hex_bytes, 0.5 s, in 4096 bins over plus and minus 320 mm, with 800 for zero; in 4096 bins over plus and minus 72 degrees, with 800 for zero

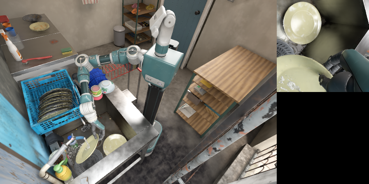R -199 924 391, -21 68 -70, 79 54 29, 0, tips 17 58 119, 21 71 125, 4 68 125, -12 64 121, -28 68 109. Base. Camera 1251, 7 75 66, 100 -9 0

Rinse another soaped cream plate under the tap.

84B8387017AB7DE8EDFFF8008008008008008008008008008008007FA8007F8800800800800
